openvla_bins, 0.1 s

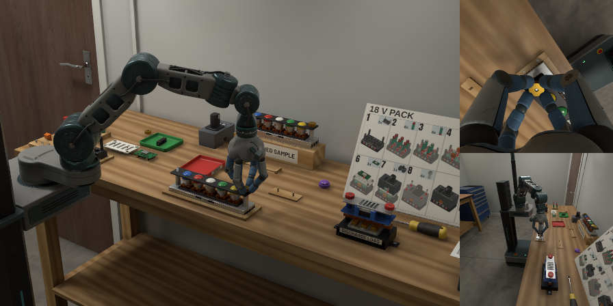R 47 94 1749, 0 92 40, -89 -18 43, 20, tips 0 -18 157, 19 0 157, 0 20 157, -20 0 157. Base. Camera 875, 0 -92 -40

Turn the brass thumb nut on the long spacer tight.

128 129 128 128 165 144 6 128 128 128 128 128 127 128 128 128 128 128 128 128 128 128
